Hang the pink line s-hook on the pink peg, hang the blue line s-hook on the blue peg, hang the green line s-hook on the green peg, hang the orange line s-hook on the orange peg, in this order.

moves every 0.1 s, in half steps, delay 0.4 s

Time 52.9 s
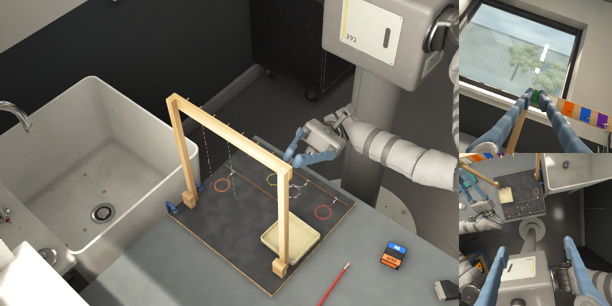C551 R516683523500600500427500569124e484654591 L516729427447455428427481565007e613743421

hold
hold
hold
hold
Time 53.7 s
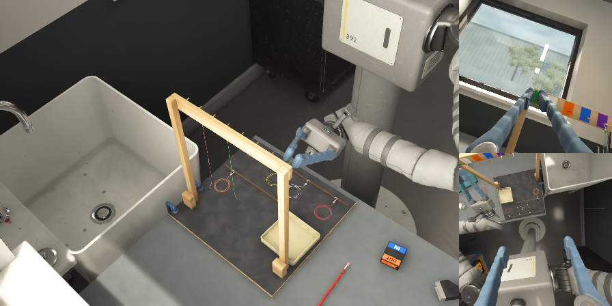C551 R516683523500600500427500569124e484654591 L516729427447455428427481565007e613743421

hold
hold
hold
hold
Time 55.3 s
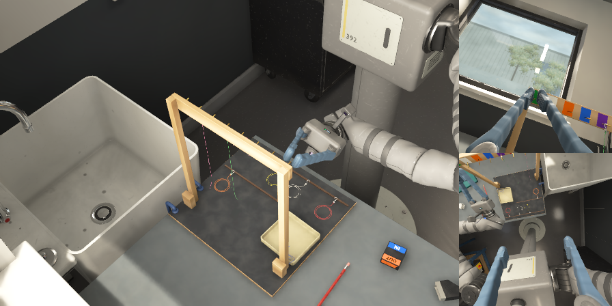C551 R516683523500600500427500569124e484654591 L516729428447455428427481565007e613743421

hold
hold
hold
hold
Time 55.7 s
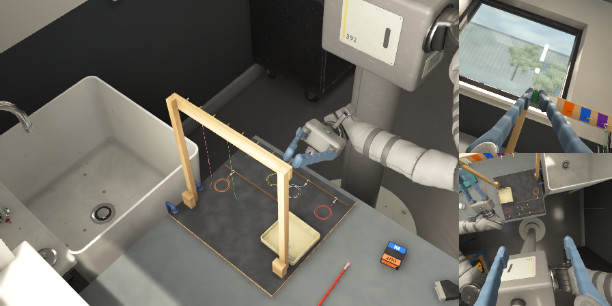C551 R516683523500600500427500569124e484654591 L516729427447455428427481565007e613743421

hold
hold
hold
hold
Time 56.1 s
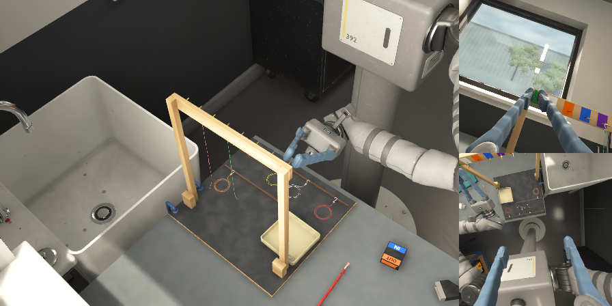C551 R516683523500600500427500569124e484654591 L516729428447455428427481565007e613743421

hold
hold
hold
hold
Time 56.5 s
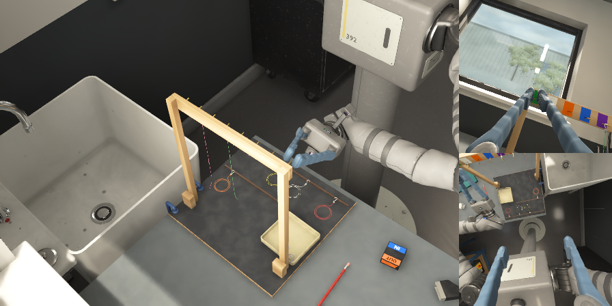C551 R516683523500600500427500569124e484654591 L516729428447455428427481565007e613743421

hold
hold
hold
hold
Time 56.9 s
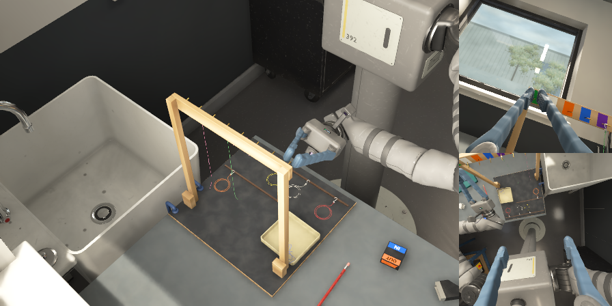C551 R516683523500600500427500569124e484654591 L516729427447455428427481565007e613743421

hold
hold
hold
hold
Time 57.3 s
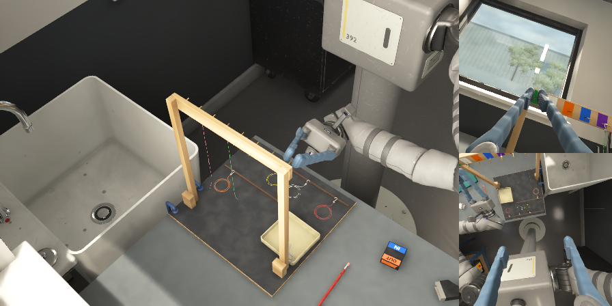C551 R516683523500600500427500569124e484654591 L516729428447455428427481565007e613743421

hold
hold
hold
hold
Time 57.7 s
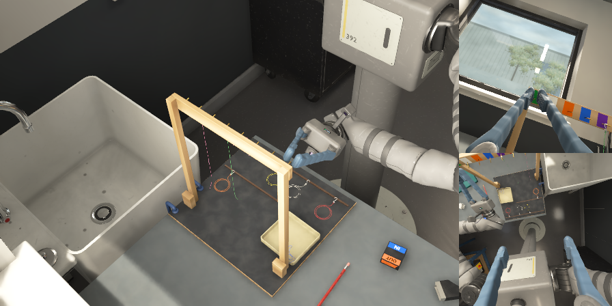C551 R516683523500600500427500569124e484654591 L516729427447455428427481565007e613743421

hold
hold
hold
hold
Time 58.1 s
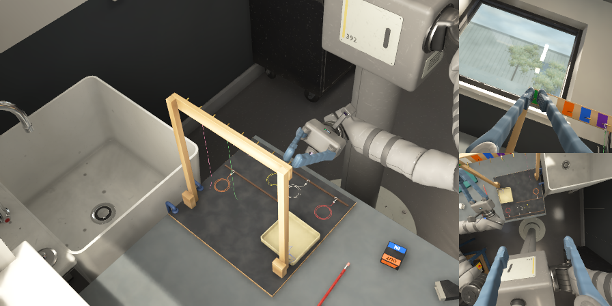C551 R516683523500600500427500569124e484654591 L516729428447455428427481565007e613743421

hold
hold
hold
hold
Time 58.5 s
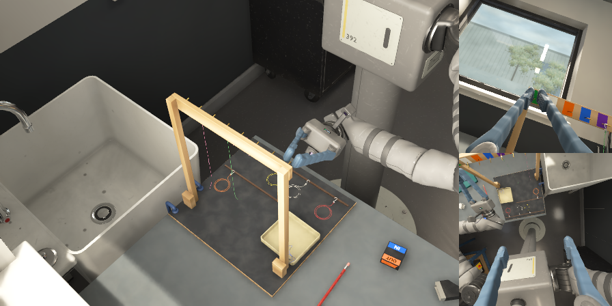C551 R516683523500600500427500569124e484654591 L516729428447455428427481565007e613743421

hold
hold
hold
hold
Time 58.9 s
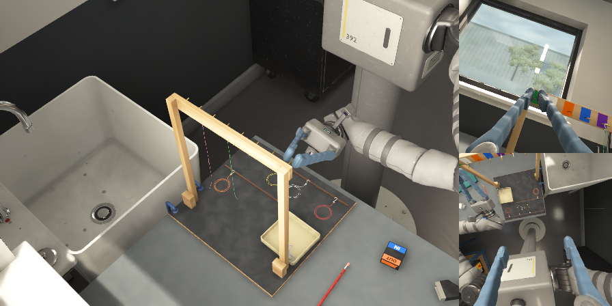C551 R516683523500600500427500569124e484654591 L516729427447455428427481565007e613743421

hold
hold
hold
hold
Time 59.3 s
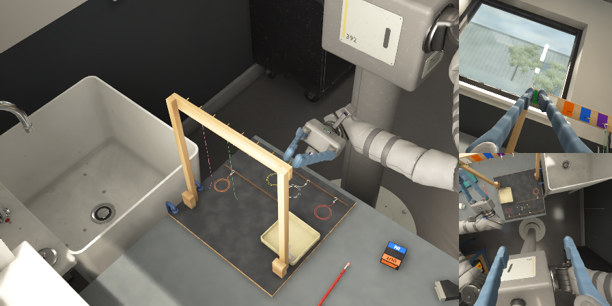C551 R516683523500600500427500569124e484654591 L516729428447455428427481565007e613743421

hold
hold
hold
hold
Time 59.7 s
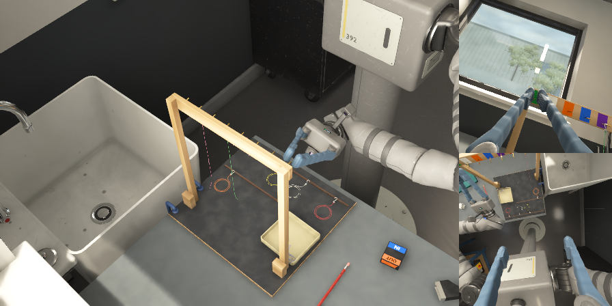C551 R516683523500600500427500569124e484654591 L516729427447455428427481565007e613743421

hold
hold
hold
hold
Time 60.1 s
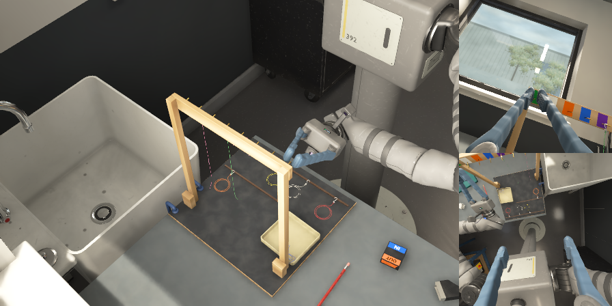C551 R516683523500600500427500569124e484654591 L516729427447455428427481565007e613743421

hold
hold
hold
hold
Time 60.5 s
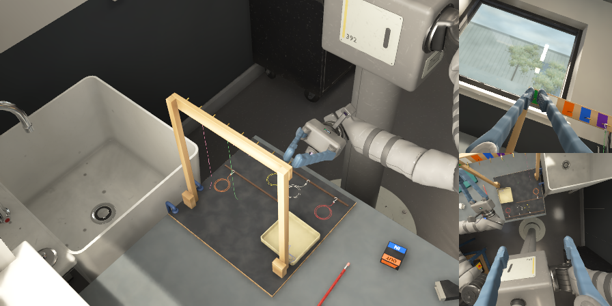C551 R516683523500600500427500569124e484654591 L516729427447455428427481565007e613743421

hold
hold
hold
hold
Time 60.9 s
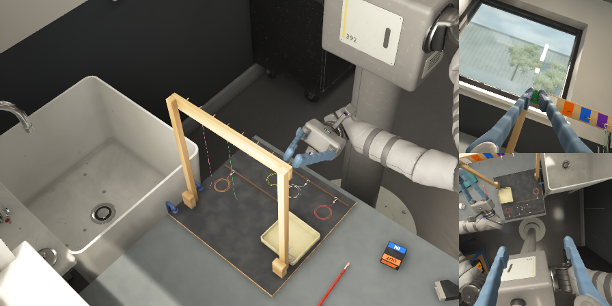C551 R516683523500600500427500569124e484654591 L516729428447455428427481565007e613743421

hold
hold
hold
hold
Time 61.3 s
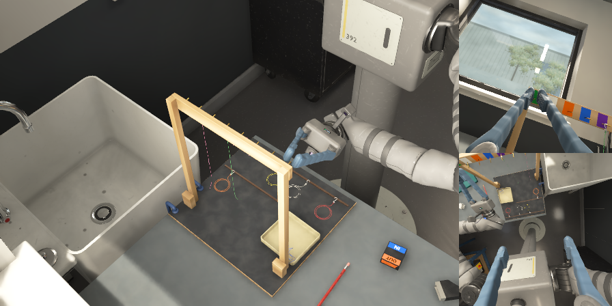C551 R516683523500600500427500569124e484654591 L516729427447455428427481565007e613743421

hold
hold
hold
hold
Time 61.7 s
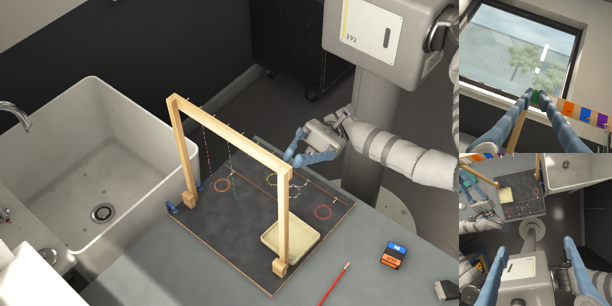C551 R516683523500600500427500569124e484654591 L516729428447455428427481565007e613743421

hold
hold
hold
hold
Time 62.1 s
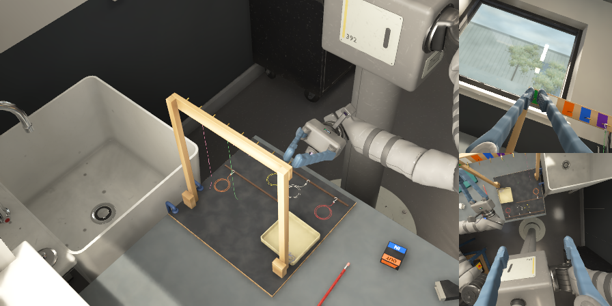C551 R516683523500600500427500569124e484654591 L516729427447455428427481565007e613743421

hold
hold
hold
hold
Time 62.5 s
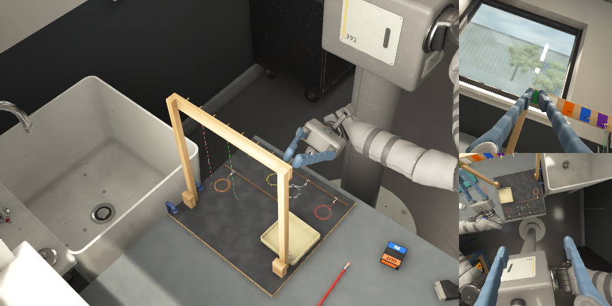C551 R516683523500600500427500569124e484654591 L516729428447455428427481565007e613743421

hold
hold
hold
hold
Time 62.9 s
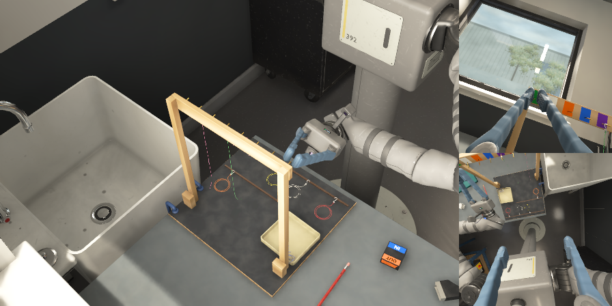C551 R516683523500600500427500569124e484654591 L516729428447455428427481565007e613743421

hold
hold
hold
hold
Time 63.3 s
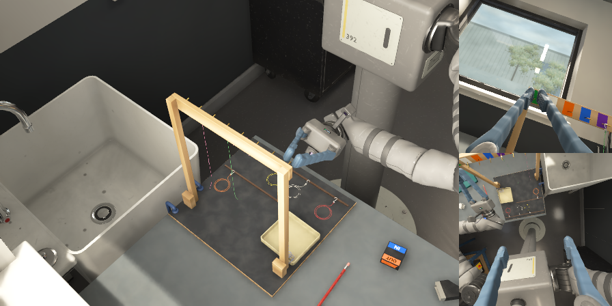C551 R516683523500600500427500569124e484654591 L516729427447455428427481565007e613743421

hold
hold
hold
hold
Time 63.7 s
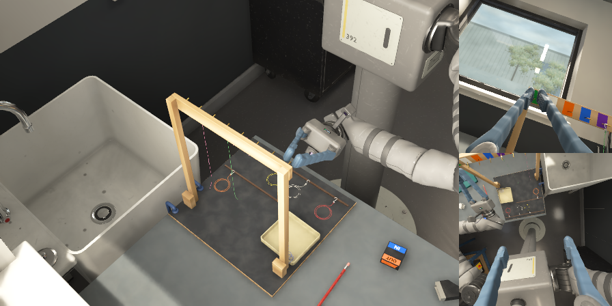C551 R516683523500600500427500569124e484654591 L516729428447455428427481565007e613743421

hold
hold
hold
hold
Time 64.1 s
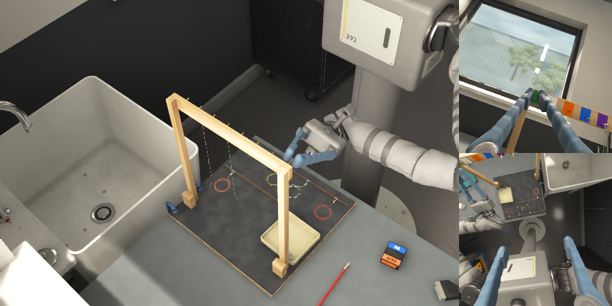C551 R516683523500600500427500569124e484654591 L516729427447455428427481565007e613743421

hold
hold
hold
hold
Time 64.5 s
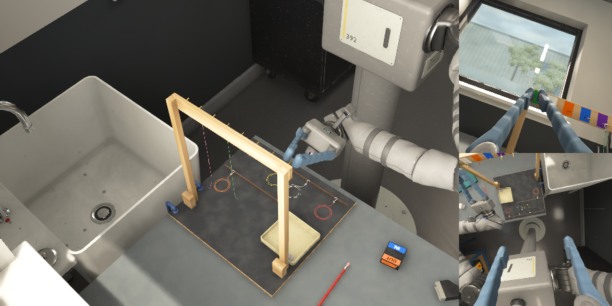C551 R516683523500600500427500569124e484654591 L516729428447455428427481565007e613743421

hold
hold
hold
hold
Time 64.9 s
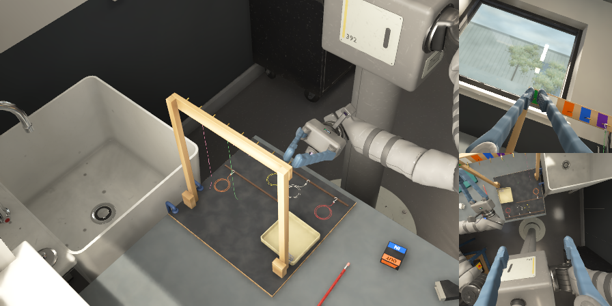C551 R516683523500600500427500569124e484654591 L516729427447455428427481565007e613743421

Le510526504
Le517552509
Le524576516
L500500500e525584520
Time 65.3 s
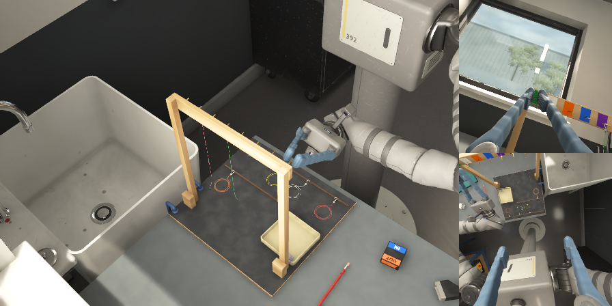C551 R516683523500600500427500569124e484654591 L516729428447455428427481565007e613743421

Le524586524
Le524586528
Le523584532
L505500505500500500508e521578534
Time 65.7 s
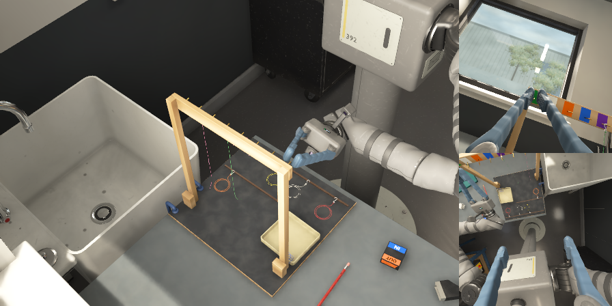C551 R516683523500600500427500569124e484654591 L516729428447456427426481565007e615749422

L517498517
L526500527498504502500
L524512526498512502500
L515526519496522501500
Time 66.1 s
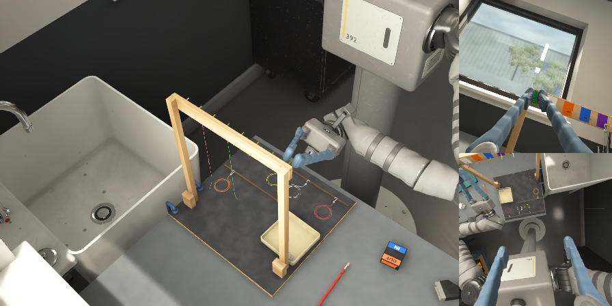C551 R516683523500600500427500569124e484654591 L516729428447456427426481565007e618762426

L508548514498534500500
L504564515500542498500
L501576516505548495500
L501580518510550491500
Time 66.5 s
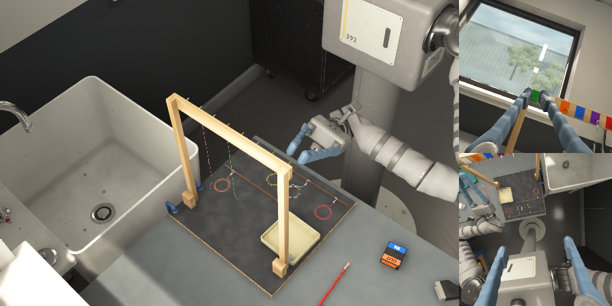C551 R516683523500600500427500569124e484654591 L520730431444455430430481569015e624769429

L501580518512552490500
L501576516512552488500
L500574514515552486500
L498572512513550482500
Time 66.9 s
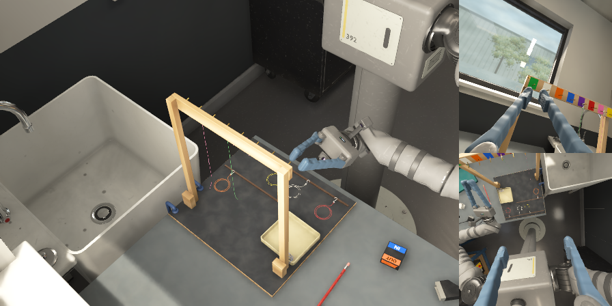C551 R516683523500600500427500569124e484654591 L520741434429457445447481583015e638763427

L498570510514550480500
L499568508514548476500
L501568504515546472500e549444498
L501566504516542468500e541446499
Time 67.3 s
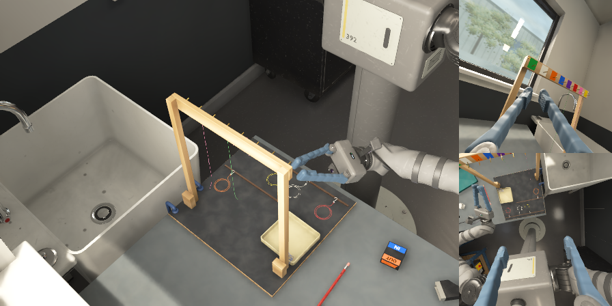C551 R516683523500600500427500569124e484654591 L520751436415464462468478592015e647758426

L502566502514540466500e533450499
L499566504515538462500
L500566502515534460500
L500564502516530456500
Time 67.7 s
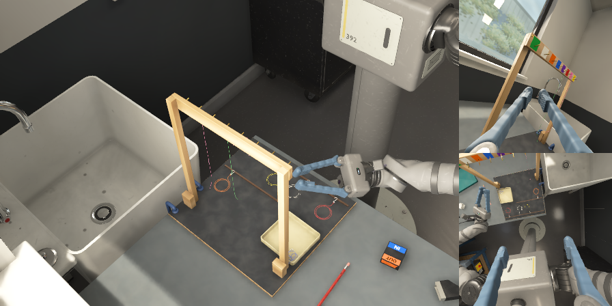C551 R516683523500600500427500569124e484654591 L520761437404477483489474596015e656750425

L500564502516524454500
L500562502516520452500
L499560504515516450500e480456486
L499560504513512447500e470450483
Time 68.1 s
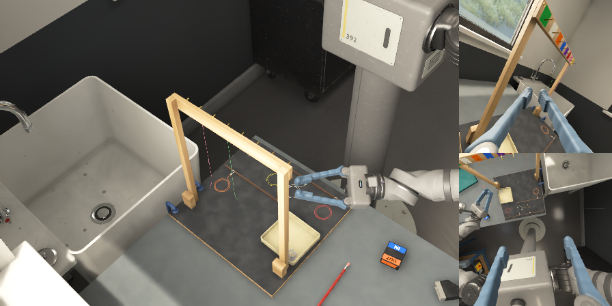C551 R516683523500600500427500569124e484654591 L519771438400496501503467594015e661743425

L497558504509508447500e470466487
L499558506507504446500e467484488
L499558506505498446500e462494487
L497556504503494446500
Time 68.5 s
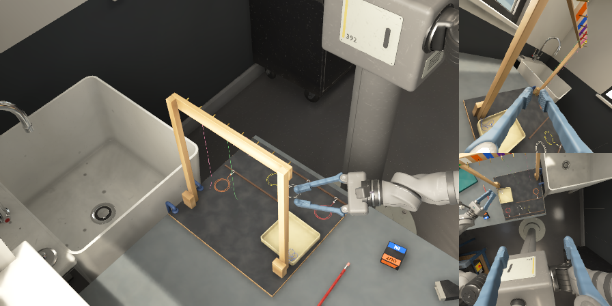C551 R516683523500600500427500569124e484654591 L519782439404524514503458591015e659736423

L496554499499488447500
L494554499497482449500
L494554497494478450500
L495556495492474454500
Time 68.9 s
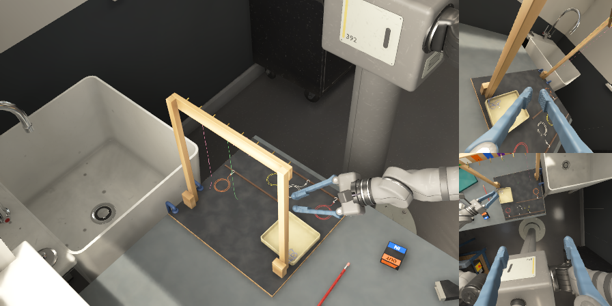C551 R516683523500600500427500569124e484654591 L519792440415550517491455589015e654733421

L495558493489470456500
L497560493489466460500
L497560491486464461500
L497560491484462465500
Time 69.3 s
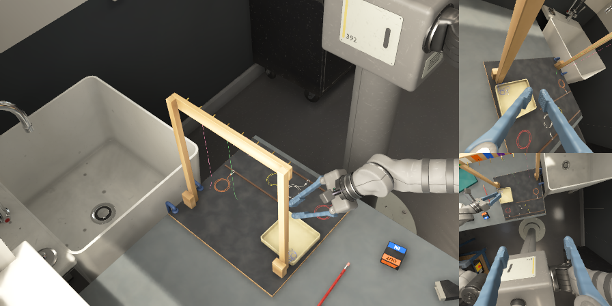C551 R516683523500600500427500569124e484654591 L518800440430571508471462588015e643732419

L495556491479460468500
L495552493476460474500
L493544495475464480500
L492534497478468484500
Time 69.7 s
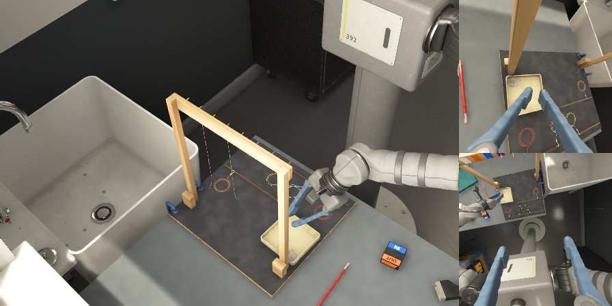C551 R516683523500600500427500569124e484654591 L518810439447584491449476583015e628732418

L492524497481476491500
L494514499485482493500
L496508499
hold
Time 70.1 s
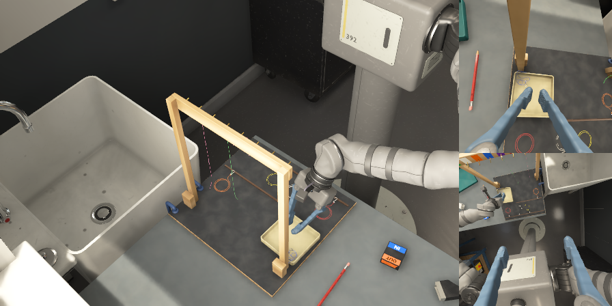C551 R516683523500600500427500569124e484654591 L517817438462588472431493572015e612733420

hold
hold
hold
hold
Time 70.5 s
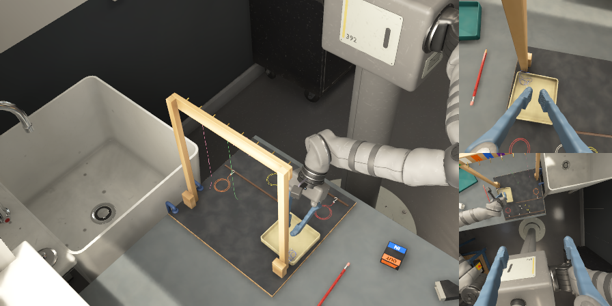C551 R516683523500600500427500569124e484654591 L516819438466587463426500567015e605734422

hold
hold
hold
hold
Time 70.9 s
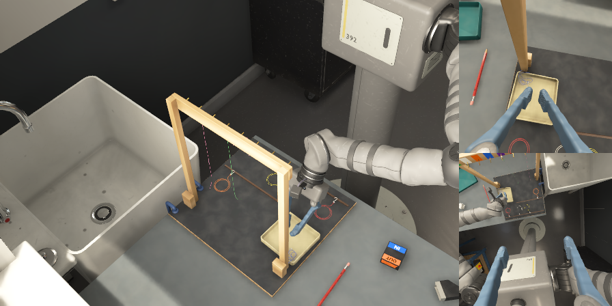C551 R516683523500600500427500569124e484654591 L516819438467587463426500567015e605734422

hold
hold
hold
hold
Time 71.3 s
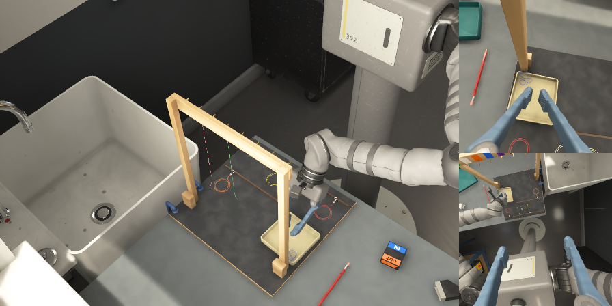C551 R516683523500600500427500569124e484654591 L516819438467587463426500567015e605734422

hold
hold
hold
hold
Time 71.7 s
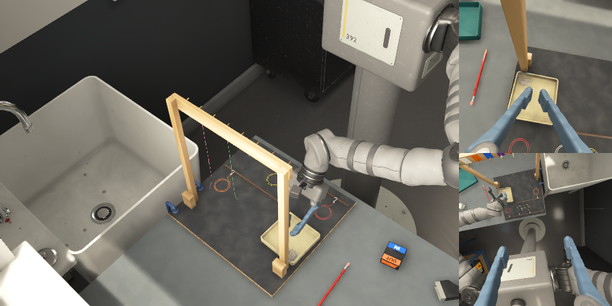C551 R516683523500600500427500569124e484654591 L516819438467587463426500567015e605734422

hold
hold
hold
hold
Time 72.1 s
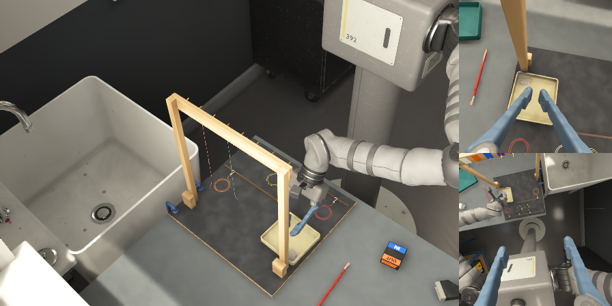C551 R516683523500600500427500569124e484654591 L516819438467587463426500567015e605734422

hold
hold
hold
hold
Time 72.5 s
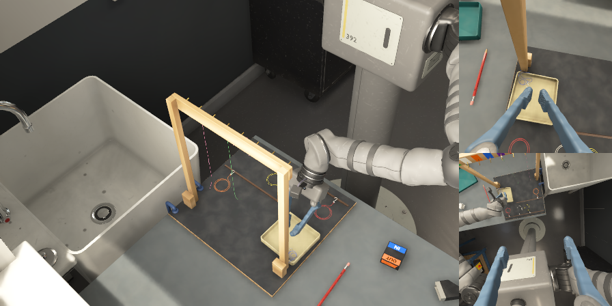C551 R516683523500600500427500569124e484654591 L516819438467587463426500567015e605734422

hold
hold
hold
hold
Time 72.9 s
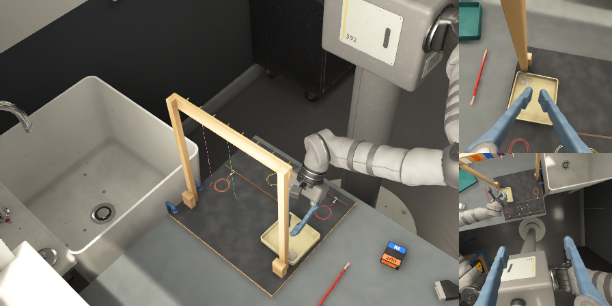C551 R516683523500600500427500569124e484654591 L516819438467587463426500567015e605734422

hold
hold
hold
hold
